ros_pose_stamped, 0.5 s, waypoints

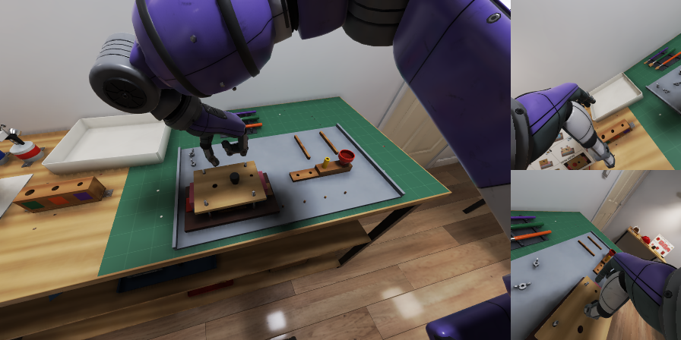R 477 -32 143, -1 -2 -100, 21 -98 2, 31, tips 15 17 125, 15 82 126, 6 44 74, -10 40 66. L 477 353 328, 0 0 -100, -100 0 0, 96, tips 15 12 123, 21 -106 124, 4 -106 125, -13 -107 122. Base. Head -14 48. Camera 177 -19 425, 65 -16 -74, -24 -97 0
right_pose: {position: {x: 0.4774, y: -0.0322, z: 0.1433}, orientation: {x: 0.994, y: 0.107, z: -0.007, w: 0.011}}
right_gripper: {position: 0.0313}
right_thumb: {thumb_x: 0.0150, thumb_y: 0.0168, thumb_z: 0.1246}
right_index: {index_x: 0.0152, index_y: 0.0824, index_z: 0.1256}
right_middle: {middle_x: 0.0061, middle_y: 0.0438, middle_z: 0.0742}
right_ring: {ring_x: -0.0100, ring_y: 0.0404, ring_z: 0.0658}
left_pose: {position: {x: 0.4771, y: 0.3527, z: 0.3277}, orientation: {x: 0.707, y: -0.707, z: 0.000, w: 0.000}}
left_gripper: {position: 0.0960}
left_thumb: {thumb_x: 0.0151, thumb_y: 0.0120, thumb_z: 0.1231}
left_index: {index_x: 0.0211, index_y: -0.1057, index_z: 0.1242}
left_middle: {middle_x: 0.0040, middle_y: -0.1062, middle_z: 0.1253}
left_ring: {ring_x: -0.0125, ring_y: -0.1069, ring_z: 0.1215}
base: {forward: 0.0000, left: 0.0000, turn_left: 0.000}
head: {pan: -0.244, tilt: 0.837}

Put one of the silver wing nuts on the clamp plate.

right_pose: {position: {x: 0.5275, y: -0.0198, z: 0.1349}, orientation: {x: 0.960, y: 0.278, z: 0.001, w: 0.017}}
right_gripper: {position: 0.0061}
right_thumb: {thumb_x: 0.0149, thumb_y: 0.0315, thumb_z: 0.1247}
right_index: {index_x: 0.0153, index_y: 0.0633, index_z: 0.1256}
right_middle: {middle_x: 0.0062, middle_y: 0.0435, middle_z: 0.0750}
right_ring: {ring_x: -0.0100, ring_y: 0.0404, ring_z: 0.0652}
left_pose: {position: {x: 0.4771, y: 0.3528, z: 0.3277}, orientation: {x: 0.707, y: -0.707, z: 0.000, w: 0.000}}
